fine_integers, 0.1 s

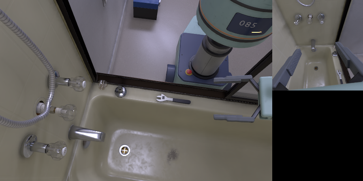R 528 -167 929, -1 -92 -39, -99 -4 13, 80. Camera 730 -337 1373, -40 -6 -92, -15 99 0
52848,-16720,92893,15736,-13812,8981,7998

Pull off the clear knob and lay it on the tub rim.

52823,-19005,92260,16432,-14167,8252,8000
